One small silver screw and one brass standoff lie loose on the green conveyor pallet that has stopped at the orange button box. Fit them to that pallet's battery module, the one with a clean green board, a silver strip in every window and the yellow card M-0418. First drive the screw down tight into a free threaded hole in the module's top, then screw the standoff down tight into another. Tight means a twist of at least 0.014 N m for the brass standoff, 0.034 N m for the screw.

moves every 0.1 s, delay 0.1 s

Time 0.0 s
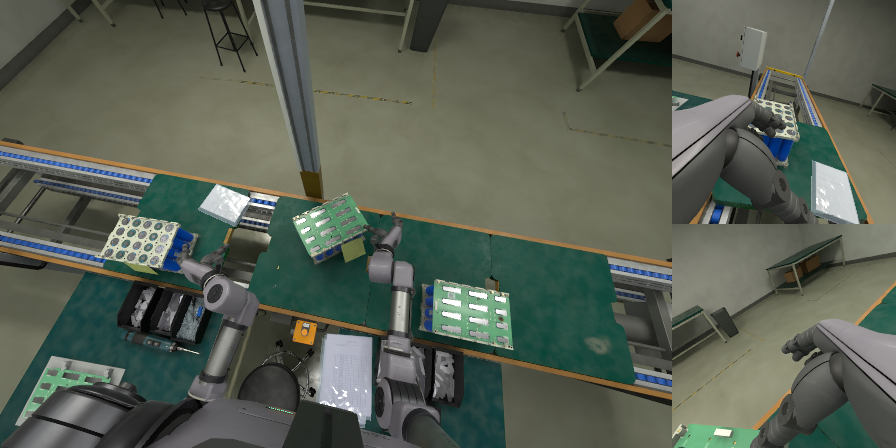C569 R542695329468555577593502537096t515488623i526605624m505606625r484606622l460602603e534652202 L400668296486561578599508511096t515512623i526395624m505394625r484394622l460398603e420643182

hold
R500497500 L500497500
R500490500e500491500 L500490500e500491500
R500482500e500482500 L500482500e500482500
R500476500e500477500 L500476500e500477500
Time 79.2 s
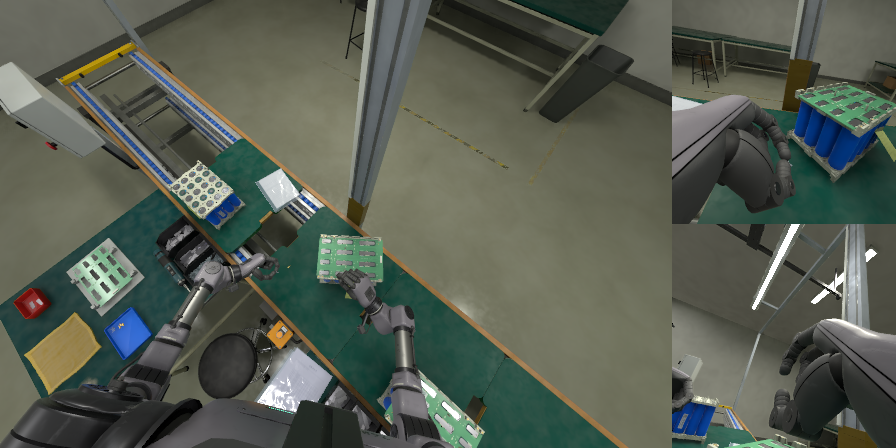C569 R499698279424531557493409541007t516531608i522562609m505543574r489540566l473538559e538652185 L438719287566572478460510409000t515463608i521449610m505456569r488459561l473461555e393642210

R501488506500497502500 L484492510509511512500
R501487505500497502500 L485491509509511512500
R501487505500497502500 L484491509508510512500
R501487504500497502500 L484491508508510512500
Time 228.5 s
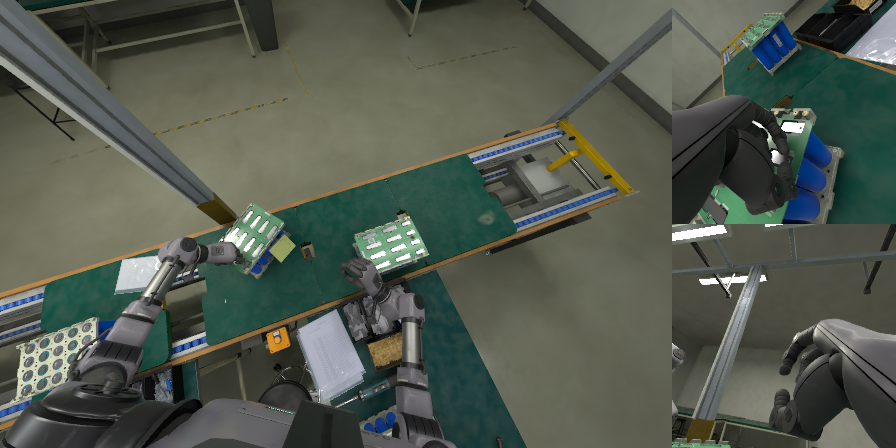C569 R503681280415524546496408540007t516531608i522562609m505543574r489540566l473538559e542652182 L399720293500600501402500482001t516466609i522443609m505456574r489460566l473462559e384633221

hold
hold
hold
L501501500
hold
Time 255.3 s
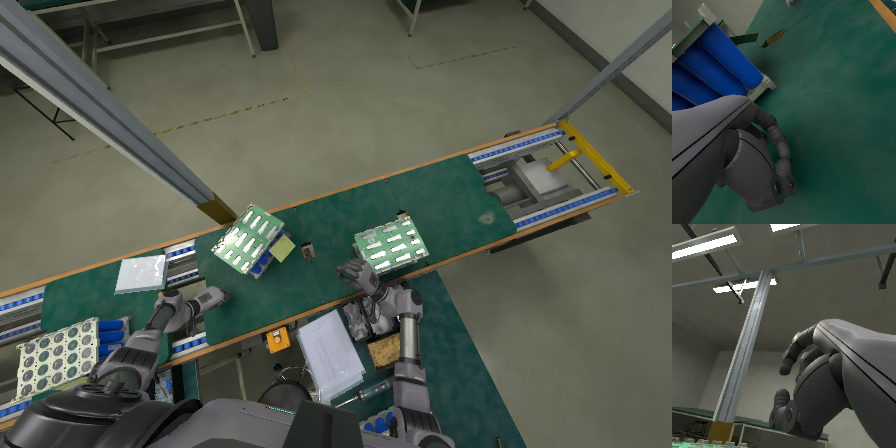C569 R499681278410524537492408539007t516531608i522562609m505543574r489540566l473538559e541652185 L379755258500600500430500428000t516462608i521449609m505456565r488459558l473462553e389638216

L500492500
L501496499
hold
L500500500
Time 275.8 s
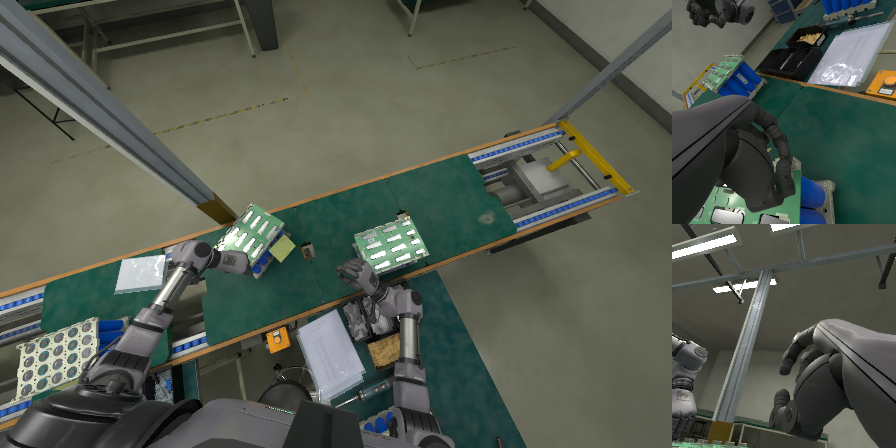C569 R499681278410524537492408539007t516531608i522562609m505543574r489540566l473538559e541652185 L411717283500600501402499519000t515462608i521448610m505455563r488457556l472460551e388637217

L500499500498551500500
L501499500498541500500
L501499500499525501500
hold
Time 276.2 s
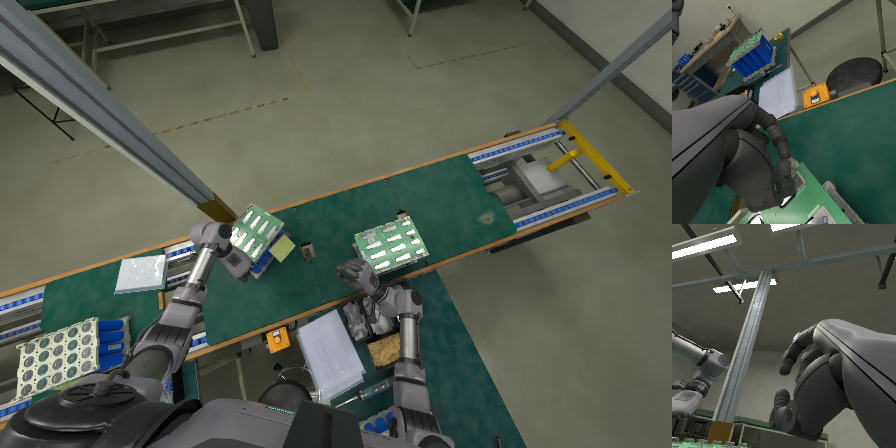C569 R499681278410524537492408539007t516531608i522562609m505543574r489540566l473538559e541652185 L412717283501600500437500578000t515462608i521448610m505455563r488457556l472460551e403644229

hold
Lt501496498i500504497
Lt501498499i500503498
Lt500499500i500501500
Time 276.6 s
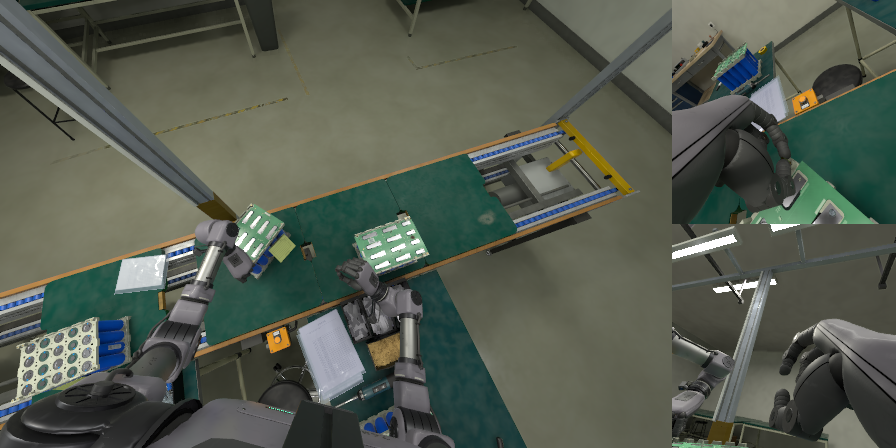C569 R499681278410524537492408539007t516531608i522562609m505543574r489540566l473538559e541652185 L412717282500600500444500583000t515462608i521448610m505455563r488457556l472460551e406645230

Lt500501500i500500501
Li500499500
hold
Lt500501499i500499499
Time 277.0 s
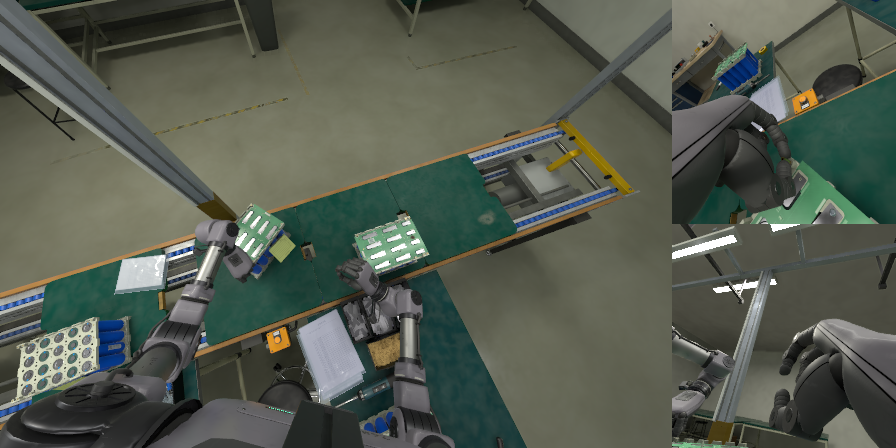C569 R499681278410524537492408539007t516531608i522562609m505543574r489540566l473538559e541652185 L412717283500600500444500583000t515464608i521447611m505455563r488457556l472460551e406645230

Lt500503500i500497500
Lt500504500i500495500
Lt500503500m500501502r500501501l500501501
Lt500501500i500497500m500501505r500501505l500501504
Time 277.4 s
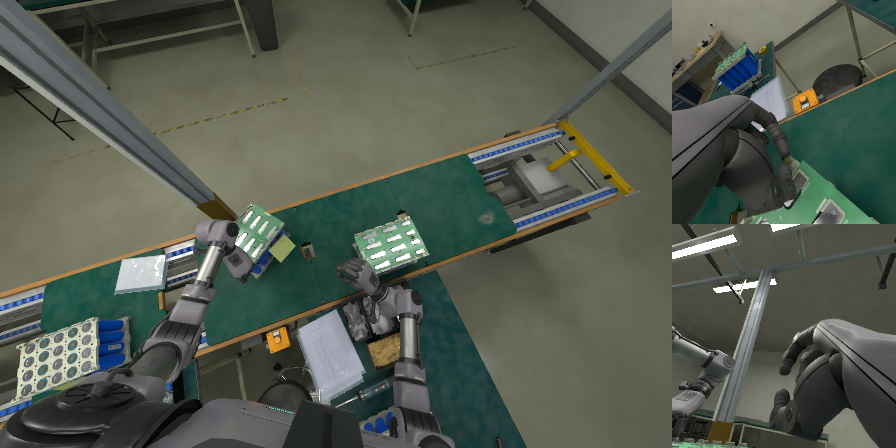C569 R499681278410524537492408539007t516531608i522562609m505543574r489540566l473538559e541652185 L412717283500600500444500583002t515466608i522444610m505455563r488457556l472460551e406645230

L500500500500498500500t500499500m500502507r500503507l501502505
L499500501500485500500m500501507r500502507l501502506
L499501501500469500500m500500506r500501505l500501504
L498500501500456500500r500500503l500500503
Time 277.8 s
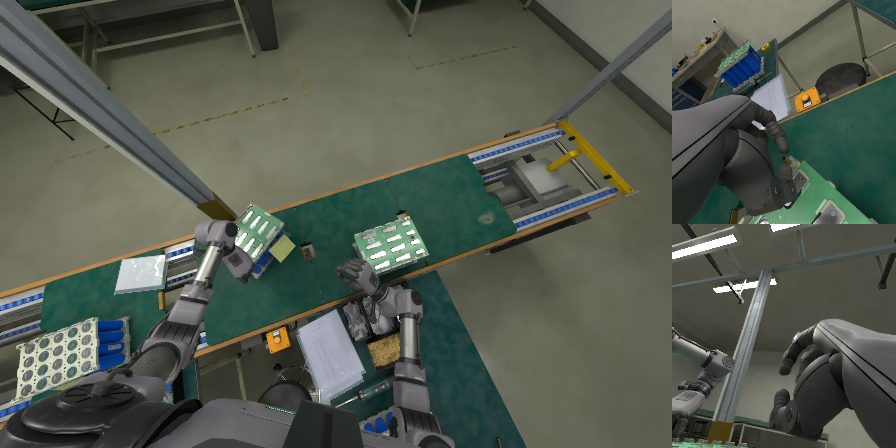C569 R499681278410524537492408539007t516531608i522562609m505543574r489540566l473538559e541652185 L412717283500600500438500578003t515467608i522441610m505457570r489460563l473462556e404645229

L498500501500448499500
L498499501500444499500m500500501r500500501l500500501
L498499500501444499500
L499500500501443500500
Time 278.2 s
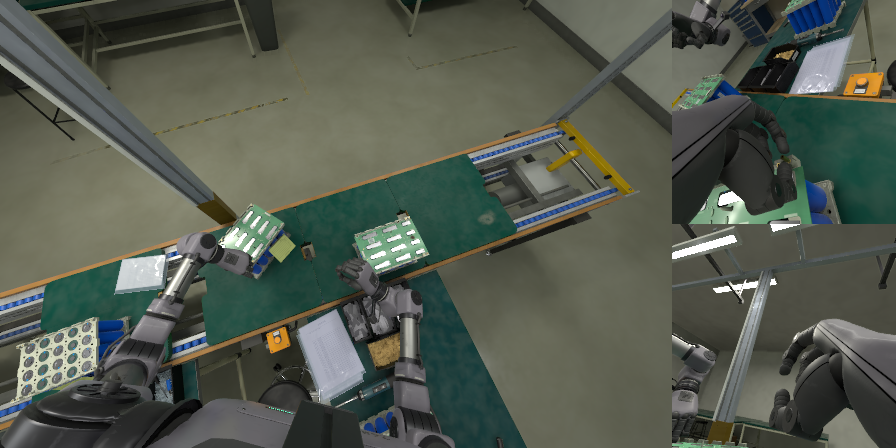C569 R499681278410524537492408539007t516531608i522562609m505543574r489540566l473538559e541652185 L411717283499600499402499521003t515466608i522441610m505456574r489460566l473462559e389638219

L499500500501444499500
L499500500501444499500
L499499499501445500500
L500499499501446500500
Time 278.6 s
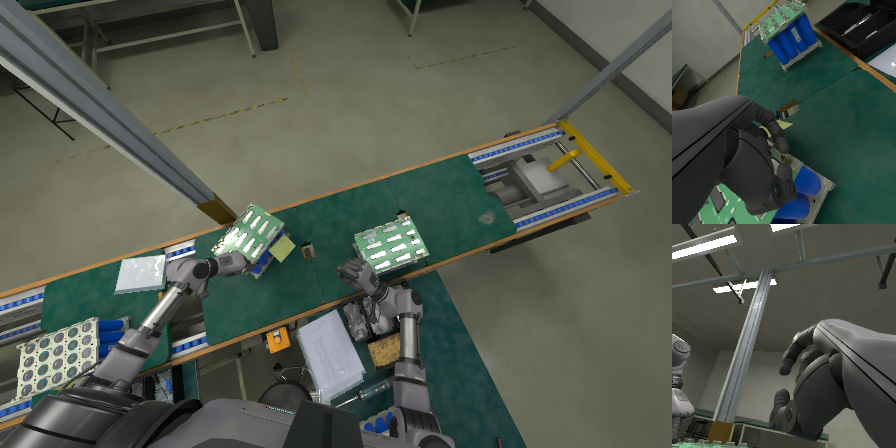C569 R499681278410524537492408539007t516531608i522562609m505543574r489540566l473538559e541652185 L410717284499600499416499446003t515466608i522441610m505457574r489460566l473462559e382631202

L500499500502448500500
L499500500502448500500
L500500499501449501500
L500500498501447501500
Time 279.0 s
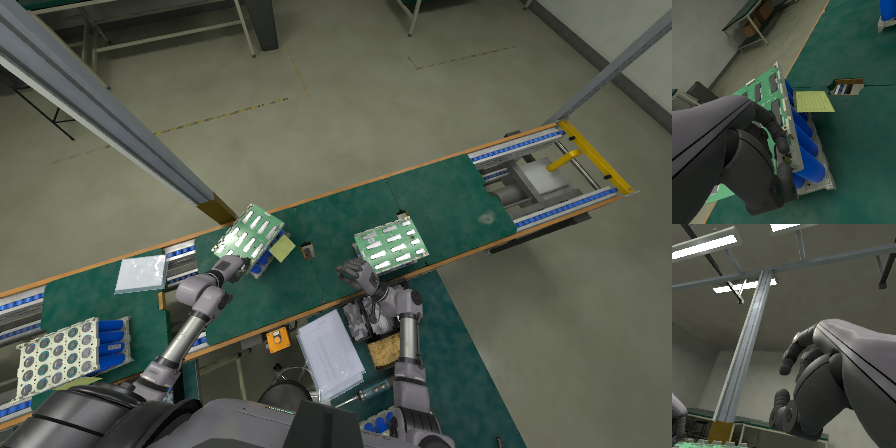C569 R499681278410524537492408539007t516531608i522562609m505543574r489540566l473538559e541652185 L410717283501600499474499403003t515466608i522441610m505457574r489460566l473462559e395636187

L500500499501445501500
L500500499501444501500
L501500499501444501500
L501499499500442501500
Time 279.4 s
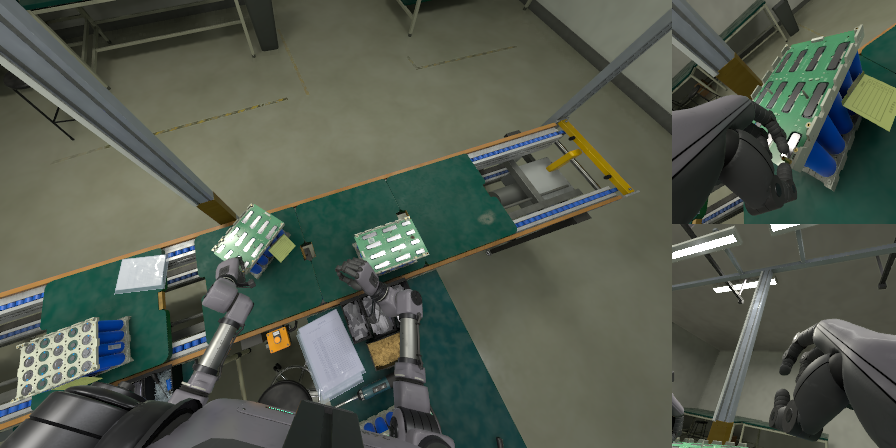C569 R499681278410524537492408539007t516531608i522562609m505543574r489540566l473538559e541652185 L410717283501600499547499412003t515466608i522441610m505457574r489460566l473462559e415643184

L501499499500443501500
L501499499499444501500
L501500499499443501500
L502500500499443501500
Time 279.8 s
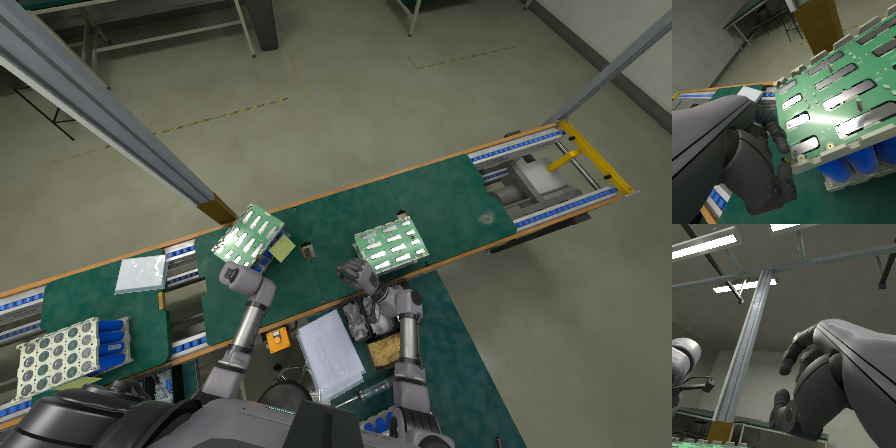C569 R499681278410524537492408539007t516531608i522562609m505543574r489540566l473538559e541652185 L410717282501600501596499472003t515466608i522441610m505457574r489460566l473462559e430650195

L502499500499444501500
L502499500499446501500t500497500i499504499
L501499500499453501500t500495500i499506499
L501499499498466500500
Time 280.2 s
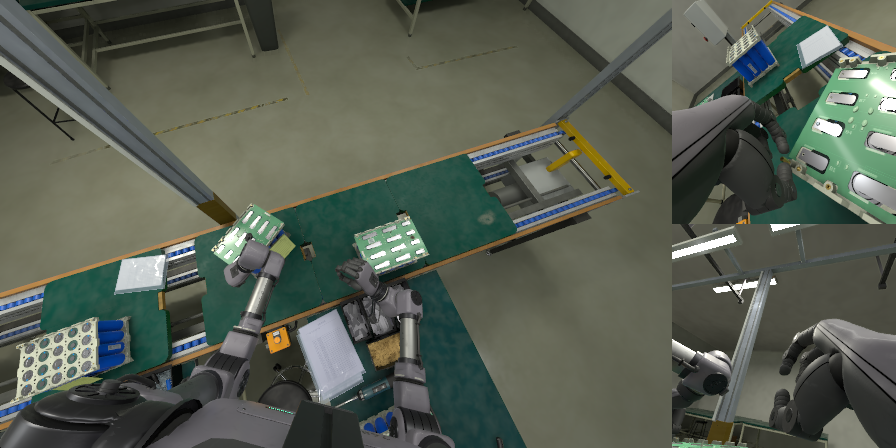C569 R499681278410524537492408539007t516531608i522562609m505543574r489540566l473538559e541652185 L411717282500600501588499548002t515466608i522442610m505457574r489460566l473462559e434653213

L500499500498483500500t500496500i499505500
Lt500501500i500500501
Lt501499499i500502499m500500499
L500500500500500500500t502496497i500504497m500500497r500500497l500500498
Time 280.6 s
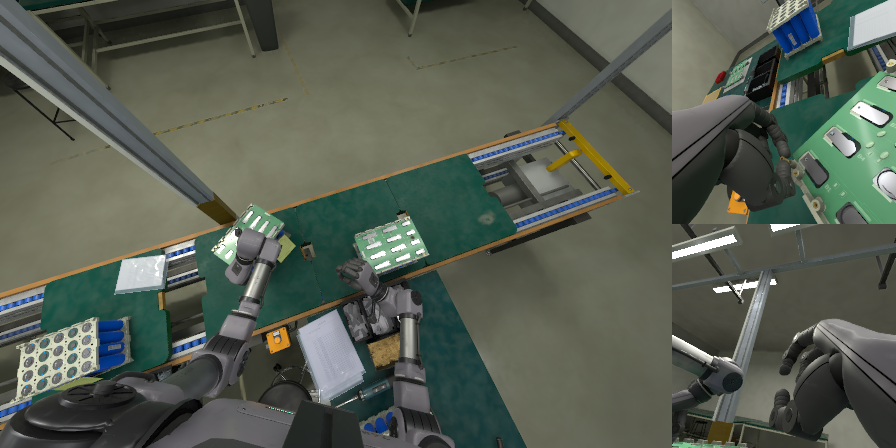C569 R499681278410524537492408539007t516531608i522562609m505543574r489540566l473538559e541652185 L411717282500600500569500572000t515463609i521447610m505457574r489460566l473462559e433652221

Lt502493496i500505496
Lt501494497m500500497r500500497l500500497
L500500500500508500500t501495498i500504498m500500497r500500497
L499499500500523500500m500500497l500500498
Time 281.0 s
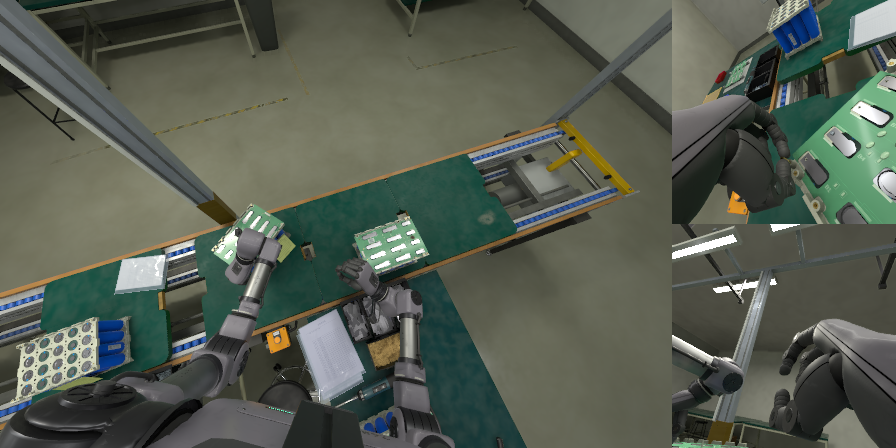C569 R499681278410524537492408539007t516531608i522562609m505543574r489540566l473538559e541652185 L411717282500600500570501571000t515462608i521447609m505457571r489460563l473462557e433652221

L499500499500538500500t501496499m500500497r500500497l500500498
L498500499500549500500t501498500i500502499m500500497r500499497l500500498
L498500500501555500500t501497499i500503499m500500497l500499498
L498500500501557500500t501496498i500503498m500499498
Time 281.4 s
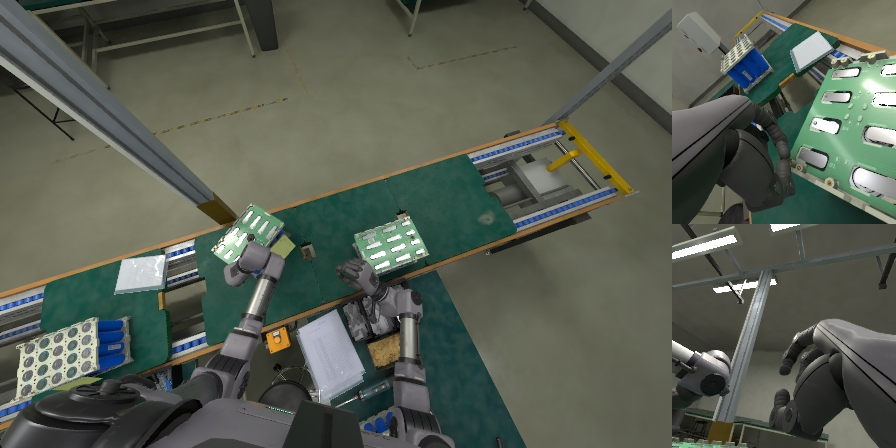C569 R499681278410524537492408539007t516531608i522562609m505543574r489540566l473538559e541652185 L410717282500600499597500524000t515463608i521448609m505456567r488459559l473462554e435653210

L498500500501556500500t501495498i500504498m500499498r500499498l500499498
L498500501500556500500t501494497i500504497m500499498
L498500501500556500500i499505497l500499498
L499500501501556499500r500499499
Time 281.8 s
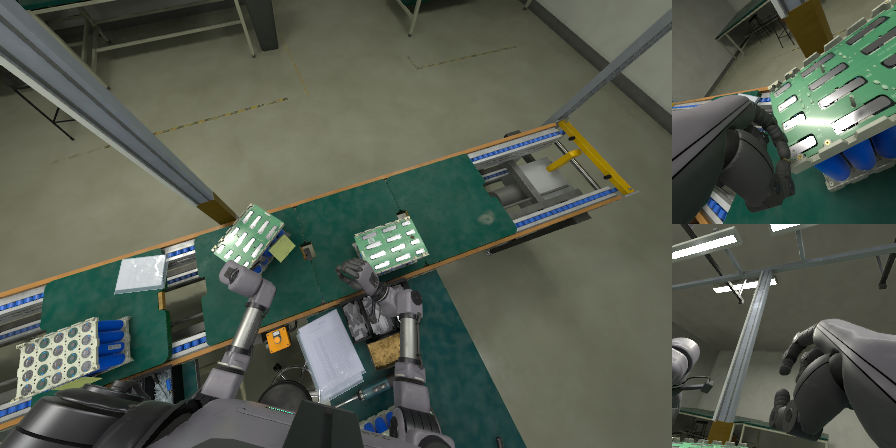C569 R499681278410524537492408539007t516531608i522562609m505543574r489540566l473538559e541652185 L410717282499600499585500448000t515462608i521448609m505455564r488458557l473461552e429649192

L499500501501557499500t502494497m500500499l500499499
L499500502501556499500
L500500502501555499500
L500499501500552499500
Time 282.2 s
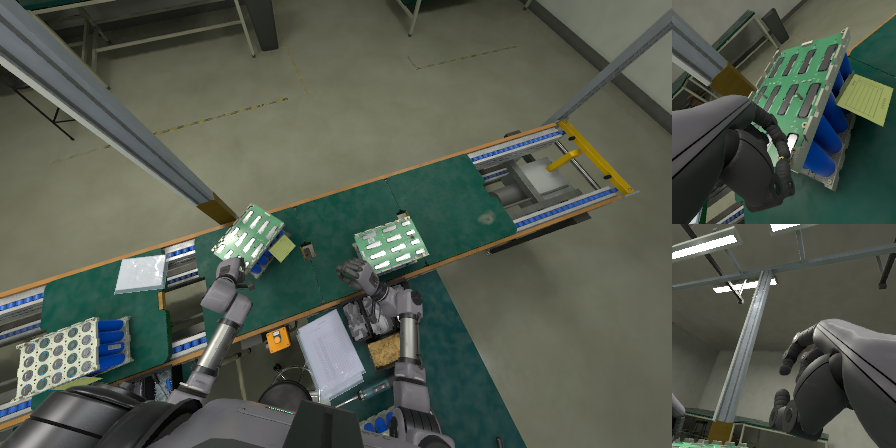C569 R499681278410524537492408539007t516531608i522562609m505543574r489540566l473538559e541652185 L410718283499600500522500402000t515462608i521448609m505455563r488457556l472460551e411642183

L500499501500552499500
L500500502500551499500
L500500501500551499500
L501500501499553499500
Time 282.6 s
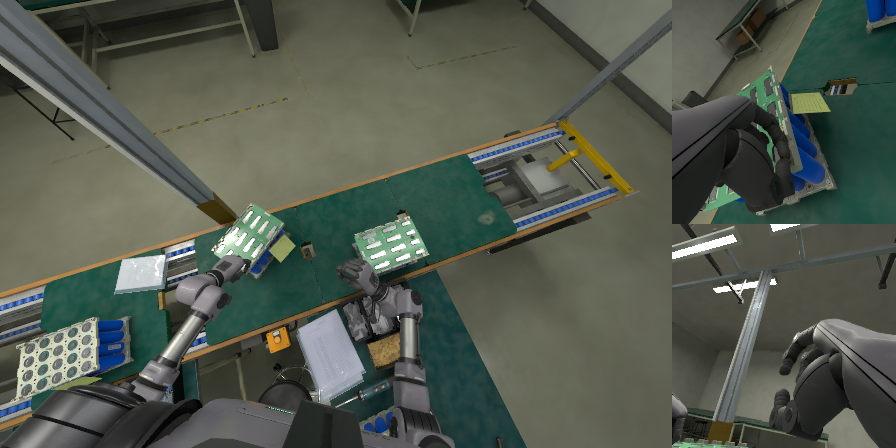C569 R499681278410524537492408539007t516531608i522562609m505543574r489540566l473538559e541652185 L410718283499600500451500413000t515462608i521448609m505455563r488457556l472460551e392635189

L501499501499554499500
L501499500499554499500
L501499500499556499500
L502499500499557499500
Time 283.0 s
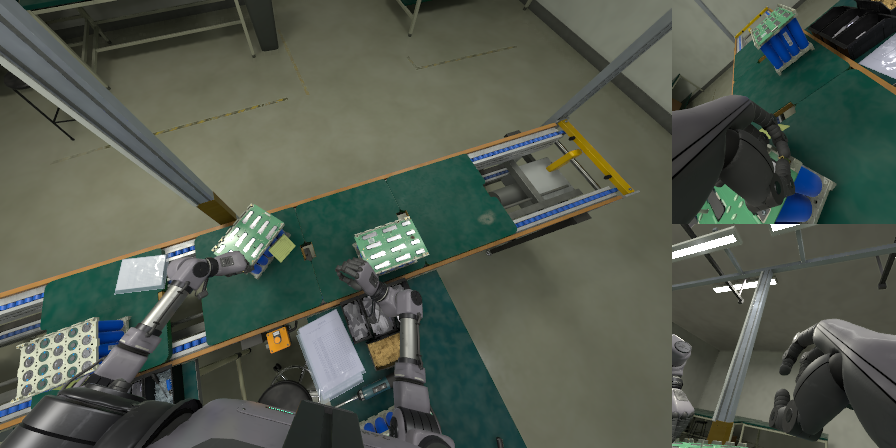C569 R499681278410524537492408539007t516531608i522562609m505543574r489540566l473538559e541652185 L411718283499600501405499469000t515462607i521447609m505455563r488457556l472460551e382631205

L502499500499557499500
L501499499499557499500
L501499499498556500500
L501499499498550501500
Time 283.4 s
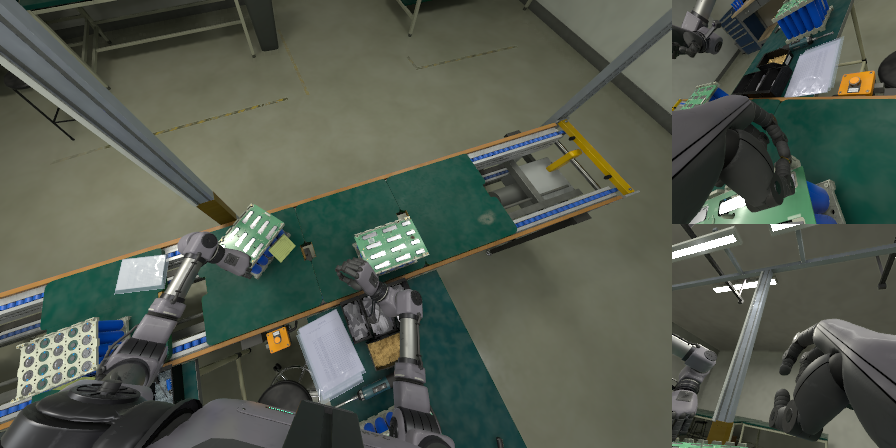C569 R499681278410524537492408539007t516531608i522562609m505543574r489540566l473538559e541652185 L411717283501600501411500546000t515462608i521447609m505455563r488457556l472460551e392639221

L501499499499542501500t501496499i500505497
L500499500499525500500t500499499i500502499
L500499500t500501500i500499500
hold
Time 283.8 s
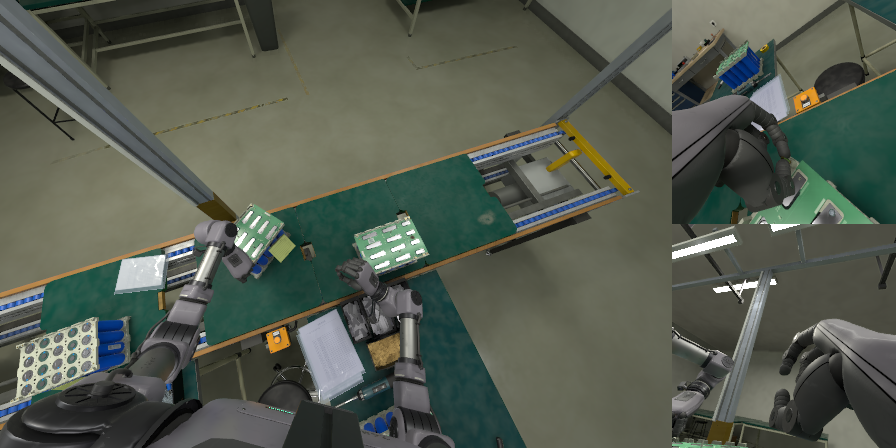C569 R499681278410524537492408539007t516531608i522562609m505543574r489540566l473538559e541652185 L412717283501600500444500583000t515462608i521447609m505455563r488457556l472460551e405645229

Lt500501500i500499500
Li500499500
Lt500503500i500497500
Li500496500
Li500496500m500501503r500501502l500501502
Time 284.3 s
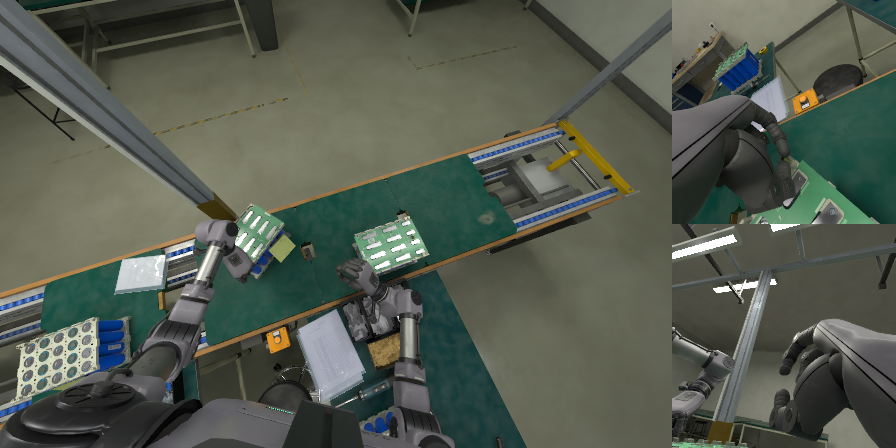C569 R499681278410524537492408539007t516531608i522562609m505543574r489540566l473538559e541652185 L412717283501600500444500583000t515465608i522444610m505455563r488457556l472460551e406645230

Lm500500506r500502506l500501504
L500500500500498500500t501500500m500500506r500503507l500501504
L500500501500485500500m500500506r500502506l500501505
L499501501500469501500m500501505r500501504l500501504
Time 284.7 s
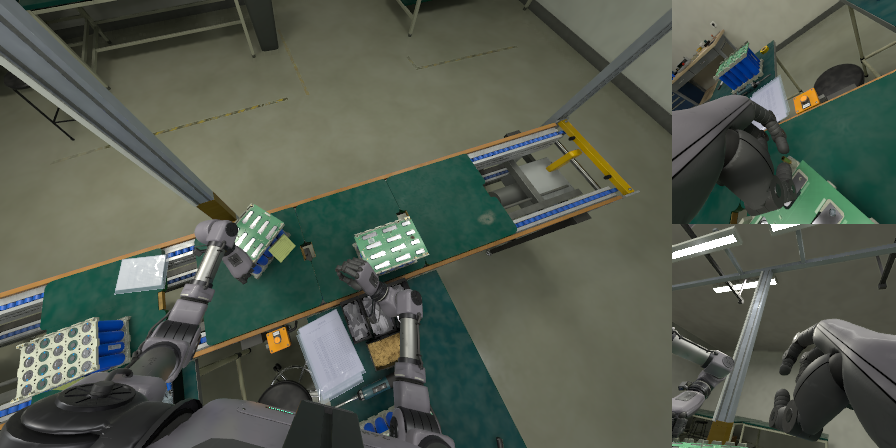C569 R499681278410524537492408539007t516531608i522562609m505543574r489540566l473538559e541652185 L412717283501600500441500581003t515466608i522441610m505456569r489460562l473461555e406645230

L498500501500456501500m500501504l500501504
L499500501500448500500r500500502
L499499501501445499500
L498499500501443499500m500500501
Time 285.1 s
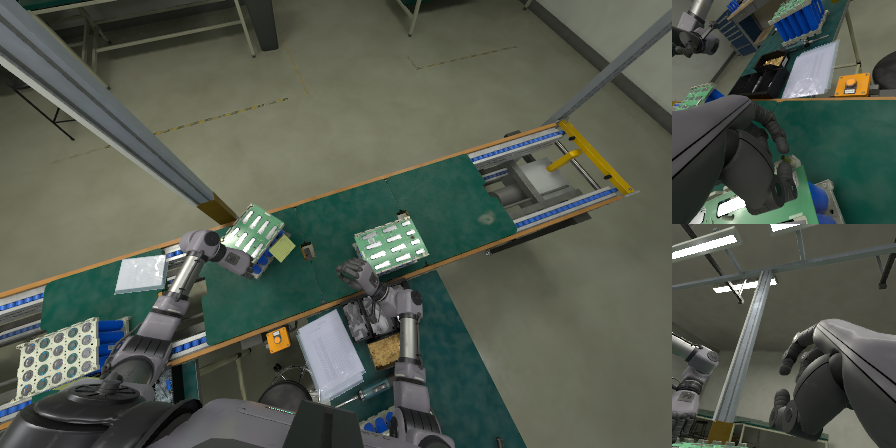C569 R499681278410524537492408539007t516531608i522562609m505543574r489540566l473538559e541652185 L411718283499600499405499531002t516466608i522441610m505457573r489460566l473462559e393640222

L498500500501443499500
L498500500501443499500
L499500500501444499500
L499499499501446499500
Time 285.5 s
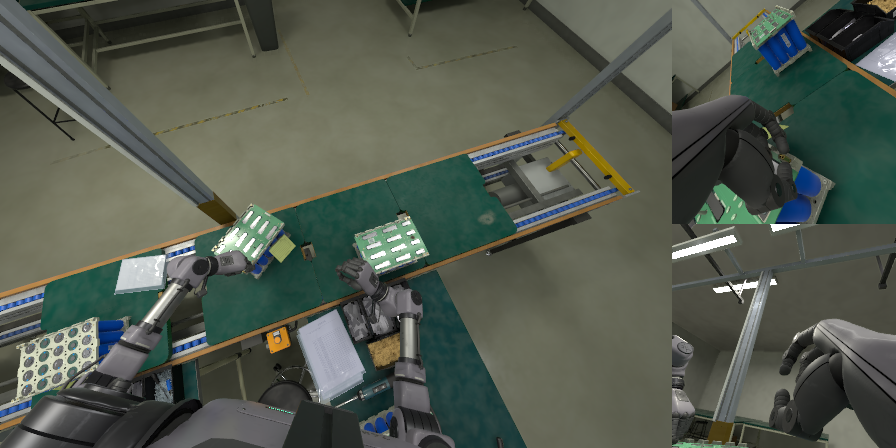C569 R499681278410524537492408539007t516531608i522562609m505543574r489540566l473538559e541652185 L410718284499600499411499454002t516466608i522441610m505457574r489460566l473462560e382632206

L500500499502446500500
L500500499502449500500
L500499499501449500500
L499499499501449501500
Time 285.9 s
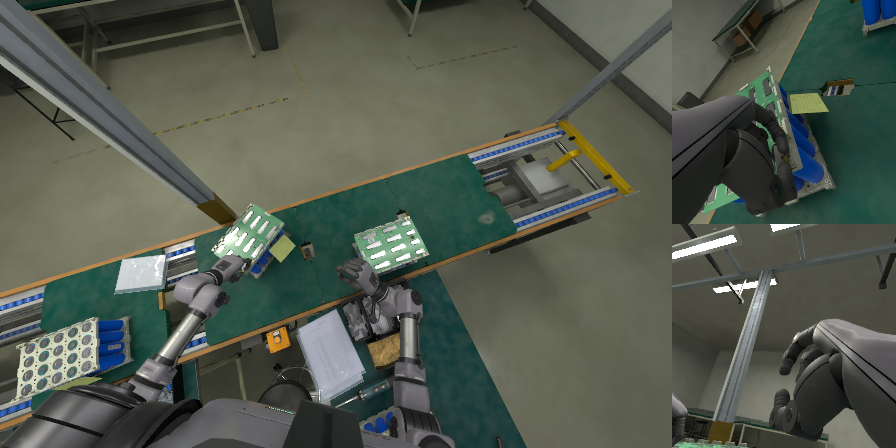C569 R499681278410524537492408539007t516531608i522562609m505543574r489540566l473538559e541652185 L410717283501600499466499406002t516466608i522441610m505457574r489460566l473462560e391634190

L500500499501448501500
L501501499501446501500
L501500500501444501500
L500500499501443501500
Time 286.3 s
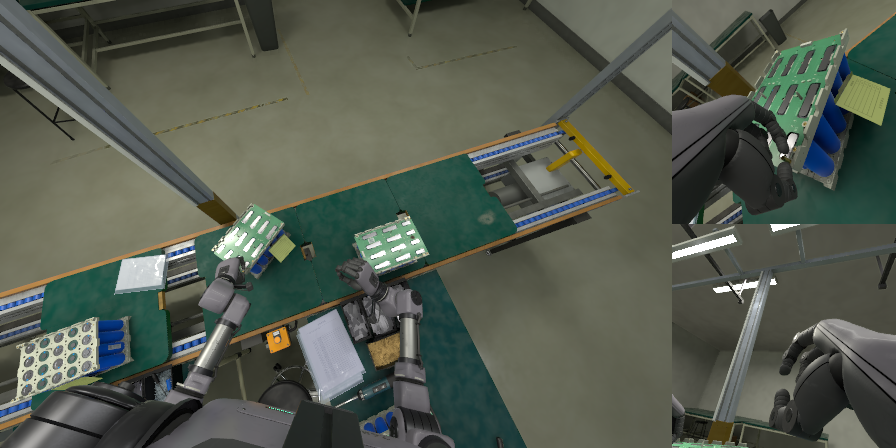C569 R499681278410524537492408539007t516531608i522562609m505543574r489540566l473538559e541652185 L410718283501600499538499408002t516466608i522441610m505457574r489460566l473462560e410642183

L500499499500442501500
L501499499500443501500
L502499499500443501500
L502500499499443501500
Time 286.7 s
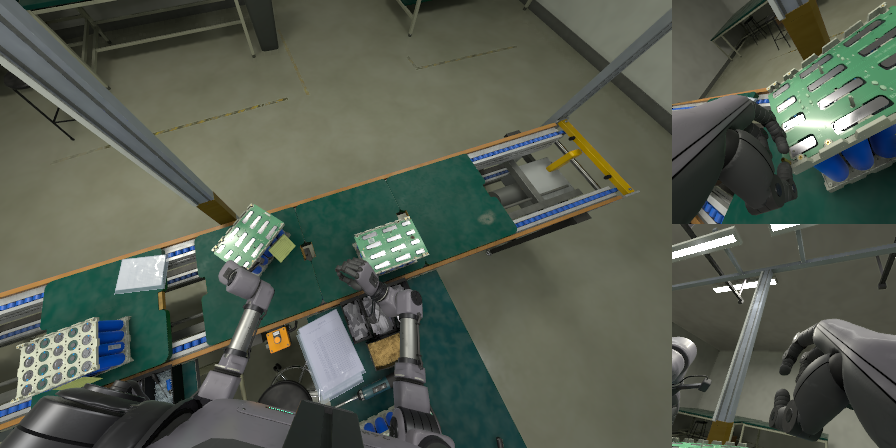C569 R499681278410524537492408539007t516531608i522562609m505543574r489540566l473538559e541652185 L410717282501600501593499463002t516466608i522441610m505457574r489460566l473462560e427649191

L501500499499444501500
L502499500499443501500
L502499500499447500500t500497500i500503500
L501499501498453500500t500495500i500505500
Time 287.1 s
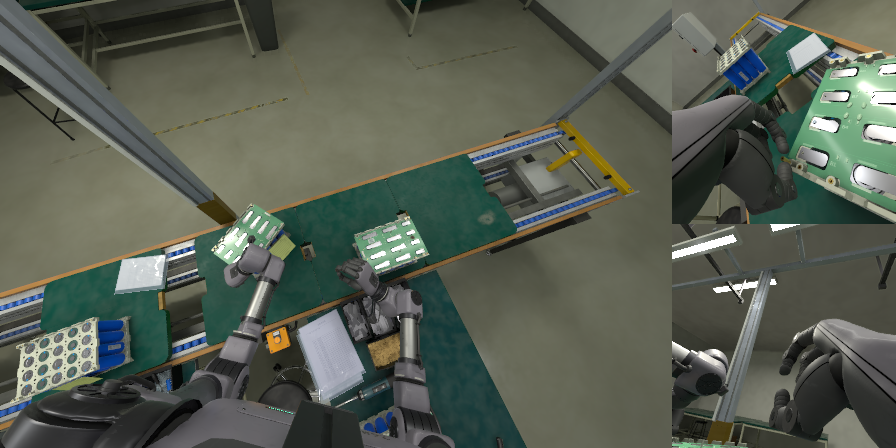C569 R499681278410524537492408539007t516531608i522562609m505543574r489540566l473538559e541652185 L411718282500600501592499540002t516466608i522441610m505457574r489460566l473462560e434653209

L500499500498467500500
L500499500499483500500t500501500i500505500
L500500499499494500500i499505500
Lt501499499i500502499
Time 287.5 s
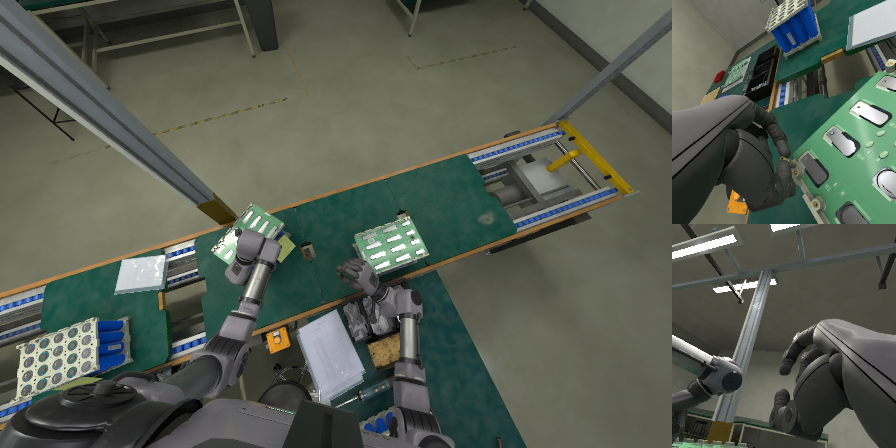C569 R499681278410524537492408539007t516531608i522562609m505543574r489540566l473538559e541652185 L411717282500600500569500572000t515464608i521447610m505457574r489460566l473462560e432653220

Lt501494497i500502497m500500497r500499498l500500498
Lt501493497i500503497r500500497
Lm500500497r500500497l500500497
L500500499500509500500t501494498i500505498m500500497r500500497
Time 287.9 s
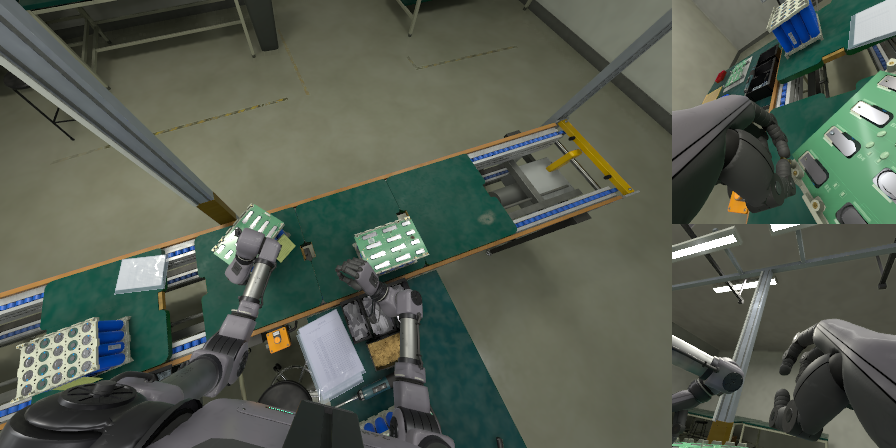C569 R499681278410524537492408539007t516531608i522562609m505543574r489540566l473538559e541652185 L411717282500600500569500572000t516462607i521447609m505457572r489460564l473462558e432652221

L499500499500523500500t501496499i500504498m500500497r500500497l500500498
L499500499500538500500t500498500i500502499m500500497r500500497l500500498
L498500499500548500500t501497499m500500497r500500497l500500498
L498500500501555500500t501496498i500503498m500500497r500499498l500500498
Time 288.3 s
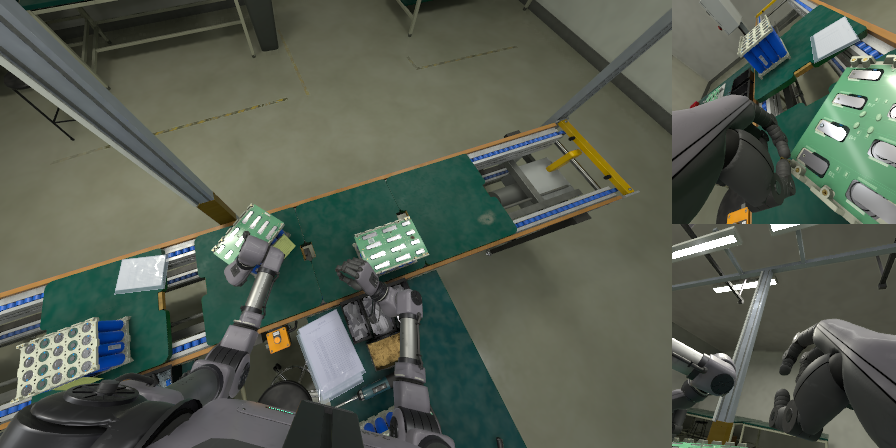C569 R499681278410524537492408539007t516531608i522562609m505543574r489540566l473538559e541652185 L411717282500600499591500542000t515462608i521447609m505457568r489460560l473462555e434653215

L498500500501556500500t501495498m500500497r500499498l500499498
L498500500501556500500i500504497r500499498l500499498
L498500501501556500500t501494497i500505497m500499498r500499498l500499498
L498500501501558500500
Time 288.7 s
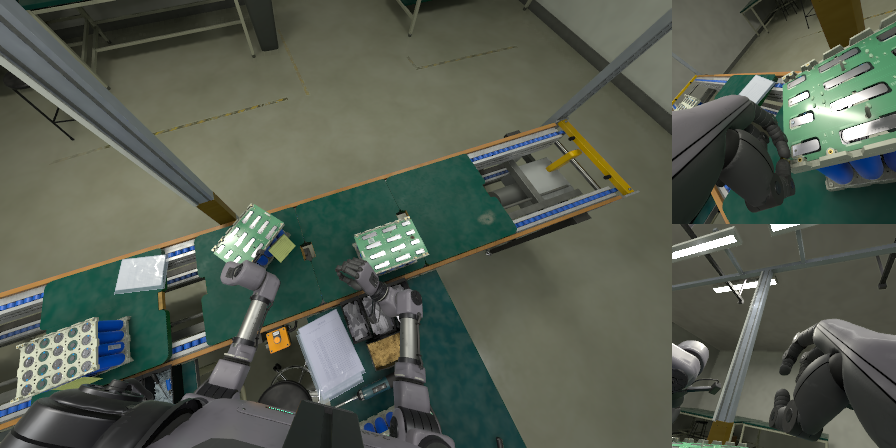C569 R499681278410524537492408539007t516531608i522562609m505543574r489540566l473538559e541652185 L410717282500600499594499466000t515462608i521448609m505457565r488459557l473461553e431650196

L498500501501557500500m500499498r500499499l500499499
L499500501501556500500m500499499r500499499
L499499501501556499500l500499499
L500499502500556499500
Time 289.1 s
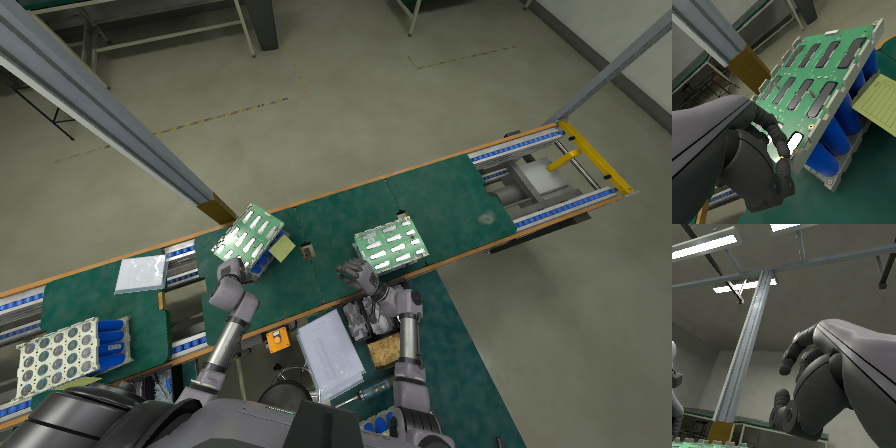C569 R499681278410524537492408539007t516531608i522562609m505543574r489540566l473538559e541652185 L410718283499600500541500409000t515462608i521448609m505455563r488457556l472460551e417644184

L500500502500554499500
L500500502501552499500
L500499501501551499500
L500499501500552499500
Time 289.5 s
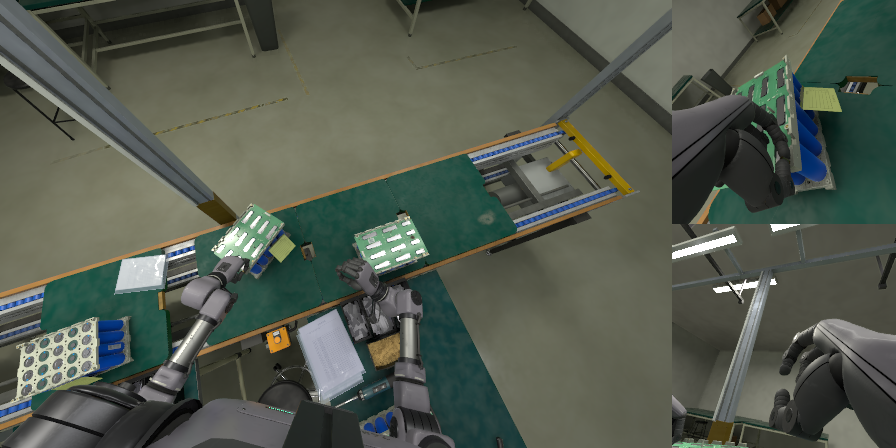C569 R499681278410524537492408539007t516531608i522562609m505543574r489540566l473538559e541652185 L410718283499600500468500405000t515462608i521447609m505455563r488457556l472460551e397637186

L501500501499553499500
L501500501499553499500
L501499501500554499500
L501499500500556499500
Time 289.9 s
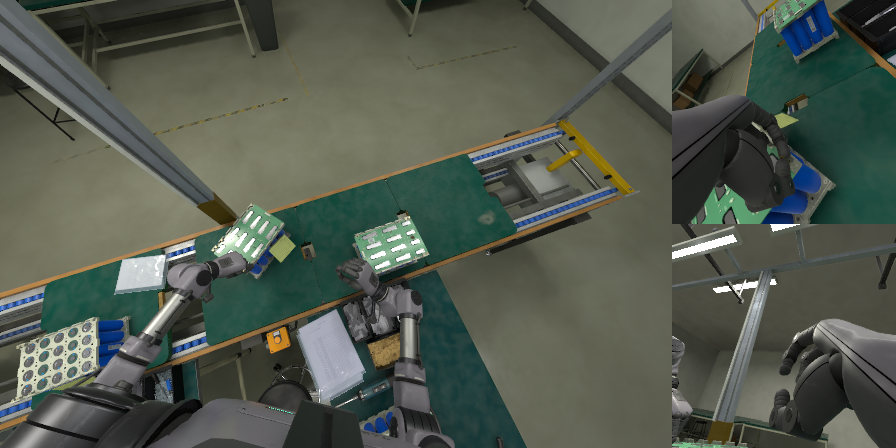C569 R499681278410524537492408539007t516531608i522562609m505543574r489540566l473538559e541652185 L411718283499600500413499451000t515462607i521447609m505455563r488457556l472460551e382631201

L502499500499558499500
L502499500499558500500
L501499500499557500500
L501499499499556500500
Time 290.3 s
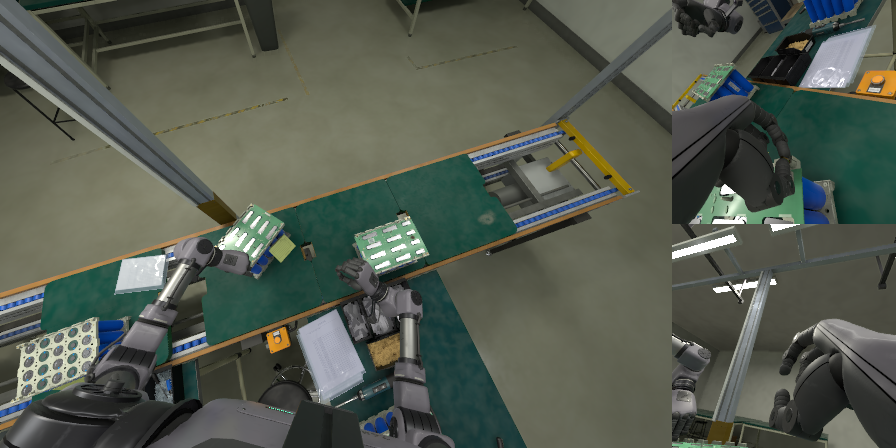C569 R499681278410524537492408539007t516531608i522562609m505543574r489540566l473538559e541652185 L411718283500600501404499529000t515462607i521447609m505455563r488457556l472460551e388637217

L501499499499550500500
L501499499499542500500t501496498i500505497
L501499500499525501500t500499499i500501499
L501499500499510501500t500501500i500499500
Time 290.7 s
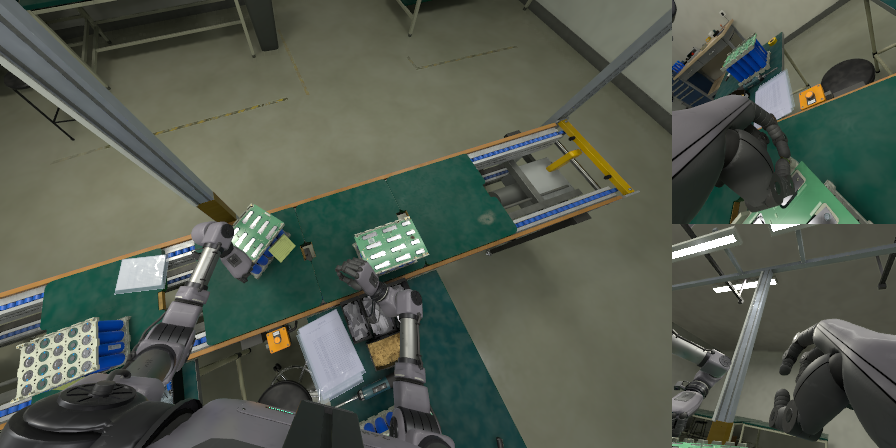C569 R499681278410524537492408539007t516531608i522562609m505543574r489540566l473538559e541652185 L412717283501600501440500580000t515462608i521447609m505455563r488457556l472460551e403644228

L500500500499502501500
Lt500501500i500499500
Li500498500
Lt500503500i500496500
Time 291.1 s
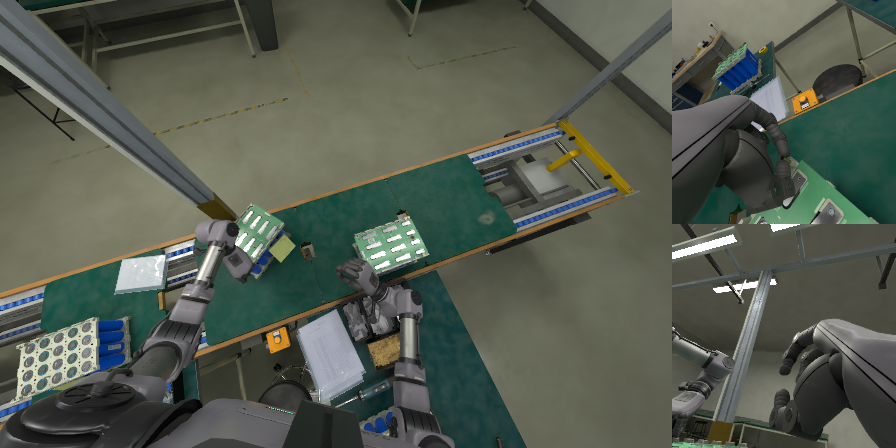C569 R499681278410524537492408539007t516531608i522562609m505543574r489540566l473538559e541652185 L412717283500600500444500583000t515463608i522446609m505455563r488457556l472460551e406645230

hold
Lm500500501r500500501l500500501
Li500498500m500501505r500501505l500501504
L500500500500498500500t501500500m500500506r500503506l500501504
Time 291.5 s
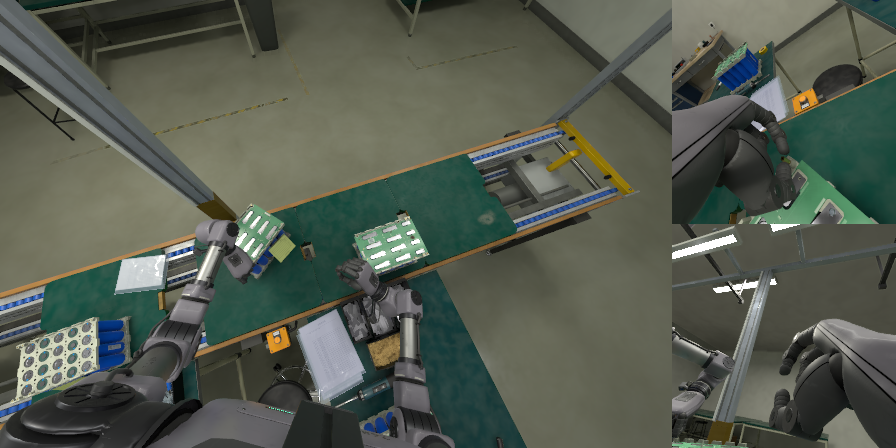C569 R499681278410524537492408539007t516531608i522562609m505543574r489540566l473538559e541652185 L412717283500600500444500583002t515466608i522442609m505455563r488457556l472460551e406645230

L500500501500485500500m500500506r500502507l500501505
L499500501500469500500m500500506r500501505l500501504
L498500501500456500500m500501505r500500504l500501504
L498500501500449500500l500501503
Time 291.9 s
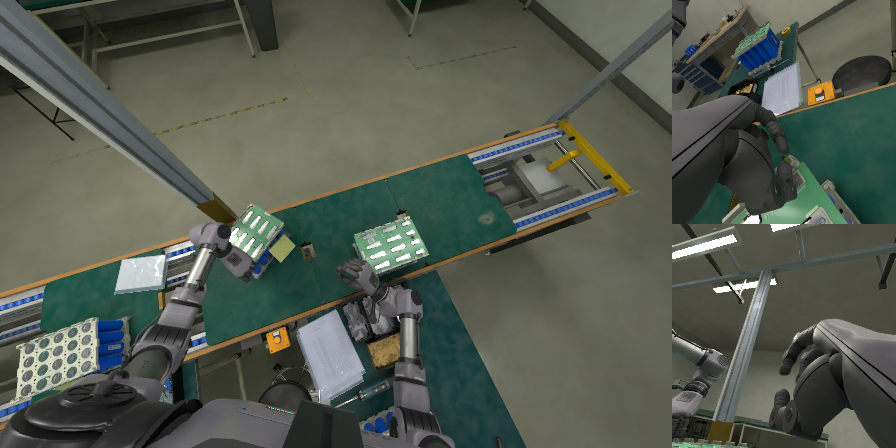C569 R499681278410524537492408539007t516531608i522562609m505543574r489540566l473538559e541652185 L412718283499600500423500563003t516466608i522441609m505456572r489460564l473462557e401644228

L499499501501445499500t500501501
L498499501501443499500m500500501
L498500500501443499500
L499500500501444499500
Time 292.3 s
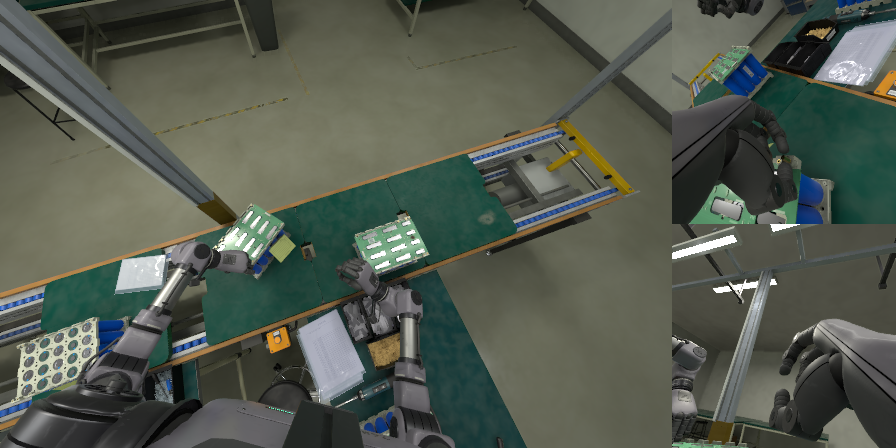C569 R499681278410524537492408539007t516531608i522562609m505543574r489540566l473538559e541652185 L411718284499600499400499491003t516467609i522441609m505456574r489460566l473462560e386635214

L499500500501445499500
L499500499501446500500
L499499499501446500500
L500499499502448500500
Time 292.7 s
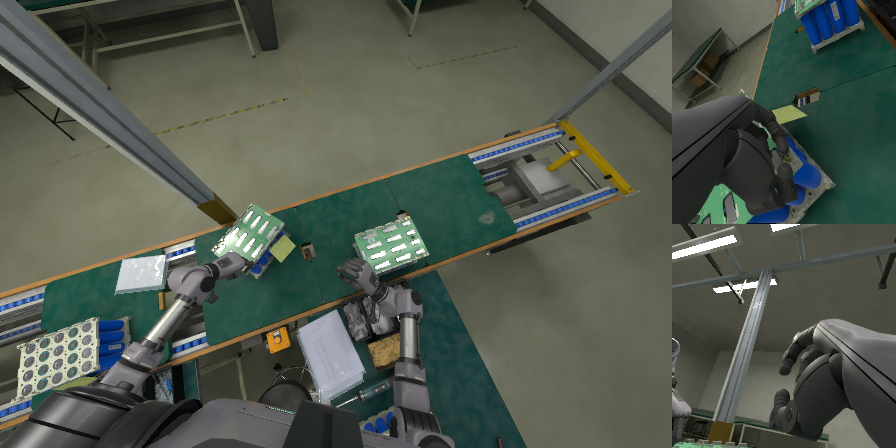C569 R499681278410524537492408539007t516531608i522562609m505543574r489540566l473538559e541652185 L410718283500600499435499424003t516467609i522441609m505456574r489460566l473462560e384631198

L499499500502449500500
L500500499501448501500
L500500498501446501500
L501500499501445501500
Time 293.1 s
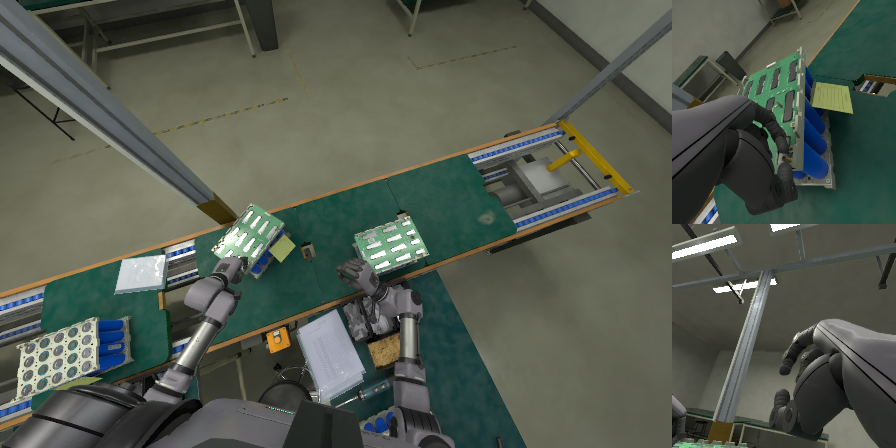C569 R499681278410524537492408539007t516531608i522562609m505543574r489540566l473538559e541652185 L410717283501600499502499400003t516467609i522441609m505456574r489460566l473462560e400638185

L500500499501445501500
L500500499500444501500
L500500499500442501500
L501499500500443501500
